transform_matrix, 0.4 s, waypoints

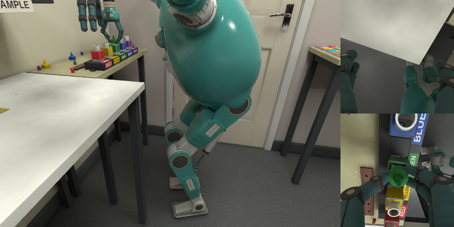R 395 -270 904, -1 -1 -100, -99 15 0, 23, tips 0 -20 145, 12 20 147, -12 20 146. L 357 240 1016, 0 0 -100, 0 -100 0, 126, tips 0 75 145, 12 -74 147, -12 -74 147. Base. Camera 210 879 1056, -9 -88 -46, -100 10 1
right matrix: -0.153 -0.988 -0.005 0.395 -0.988 0.153 -0.011 -0.270 0.012 0.003 -1.000 0.904; gripper: 0.023; thumb: 0.000 -0.020 0.145; index: 0.012 0.020 0.147; middle: -0.012 0.020 0.146
left matrix: 1.000 0.002 0.000 0.357 0.002 -1.000 0.000 0.240 0.000 0.000 -1.000 1.016; gripper: 0.126; thumb: 0.000 0.075 0.145; index: 0.012 -0.074 0.147; middle: -0.012 -0.074 0.147
base: 0.000 0.000 0.000

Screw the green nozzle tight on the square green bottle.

right matrix: -0.206 -0.979 -0.007 0.395 -0.979 0.206 -0.009 -0.270 0.010 0.005 -1.000 0.904; gripper: 0.008; thumb: 0.000 0.012 0.128; index: 0.012 -0.008 0.135; middle: -0.012 -0.006 0.134
left matrix: 1.000 0.002 0.000 0.358 0.002 -1.000 0.000 0.240 0.000 0.000 -1.000 1.015
